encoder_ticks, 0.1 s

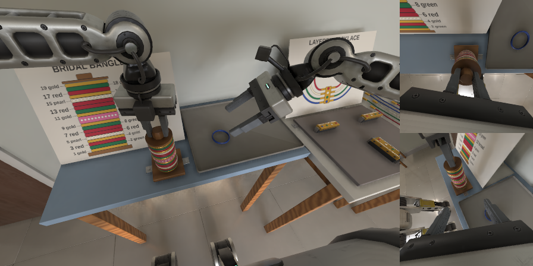R joints 68 73 -65 124 -69 58 -35, 380 -155 187, 14 69 -71, 98 -20 0, 79. L joints 105 22 -98 104 -78 84 -109, 392 38 168, 0 0 -100, -17 -99 0, 28. Torso joints 380. Base. Head -11 48. Camera 117 -16 451, 65 -13 -75, -20 -98 0
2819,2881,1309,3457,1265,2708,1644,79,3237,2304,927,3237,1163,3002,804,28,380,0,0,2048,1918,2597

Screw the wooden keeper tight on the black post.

2819,2881,1309,3457,1265,2708,1644,79,3226,2305,940,3237,1155,3013,653,15,381,0,0,2048,1918,2597
